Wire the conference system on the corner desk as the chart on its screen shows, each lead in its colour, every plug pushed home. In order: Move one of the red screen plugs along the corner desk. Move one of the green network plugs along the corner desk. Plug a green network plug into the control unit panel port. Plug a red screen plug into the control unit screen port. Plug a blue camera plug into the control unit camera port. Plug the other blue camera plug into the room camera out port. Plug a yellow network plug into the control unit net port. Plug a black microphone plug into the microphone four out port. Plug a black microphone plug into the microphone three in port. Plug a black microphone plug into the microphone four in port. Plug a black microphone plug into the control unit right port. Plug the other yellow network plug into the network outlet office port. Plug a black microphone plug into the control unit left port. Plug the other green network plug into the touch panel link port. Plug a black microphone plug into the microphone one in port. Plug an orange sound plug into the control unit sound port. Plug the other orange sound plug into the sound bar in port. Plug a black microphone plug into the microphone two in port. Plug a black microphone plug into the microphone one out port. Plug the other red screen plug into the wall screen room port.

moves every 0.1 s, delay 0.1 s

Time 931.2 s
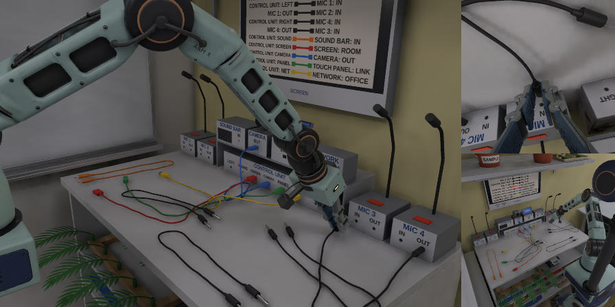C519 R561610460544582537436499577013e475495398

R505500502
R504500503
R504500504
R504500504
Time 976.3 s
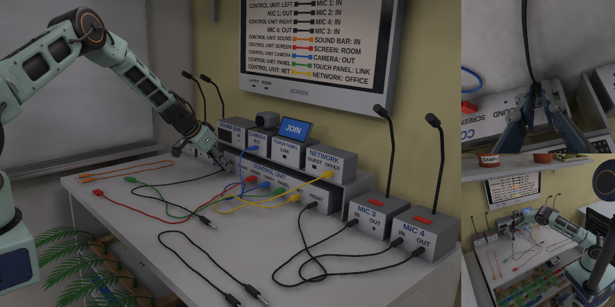C519 R494612559551576542437499577013e418505473

hold
hold
R500501500
hold
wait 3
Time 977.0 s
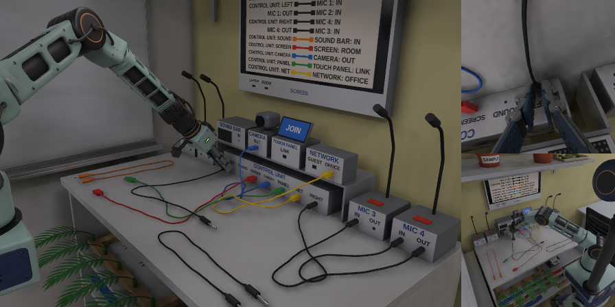C519 R494612559551575542437500577013e418505473

R500500500
hold
hold
hold
R500500500500500500523
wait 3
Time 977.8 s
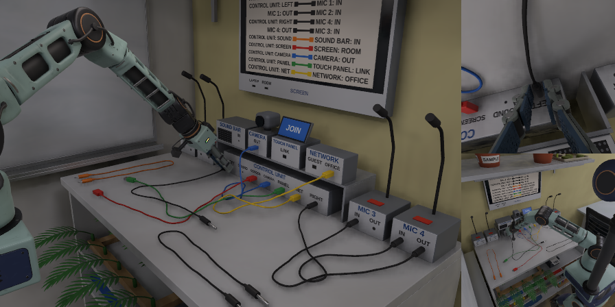C519 R494612559551575542437500577025e418505473

hold
hold
R498497499
R491487493
R483479488499497500500
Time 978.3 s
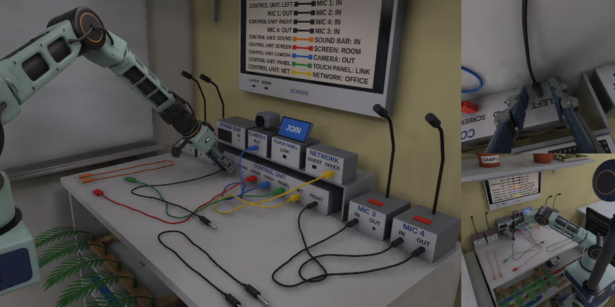C519 R493611559551575542437500577036e418505473

R473477485494491501500
R467482486490484502500
R468490490488480503500
R470497493487478504500
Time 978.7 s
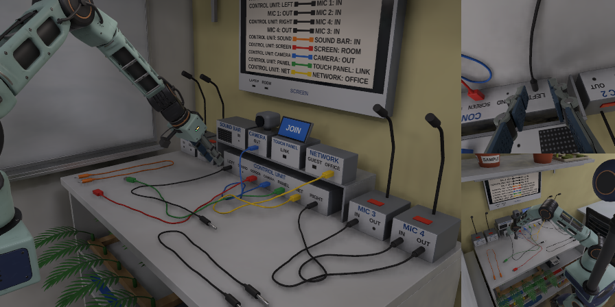C519 R482602553544579543427504568036e416491466

R472499495489477504500
R473500496490476504500
R472500496491475504500
R472500496493475505500
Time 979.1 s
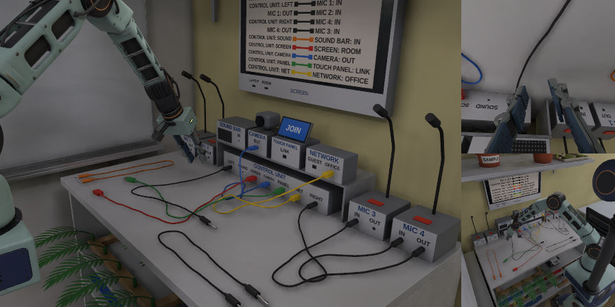C519 R469601550527587541408510538036e431485456

R472500496494475505500
R471501496495474505500
R472501496497474505500
R472501496498474506500
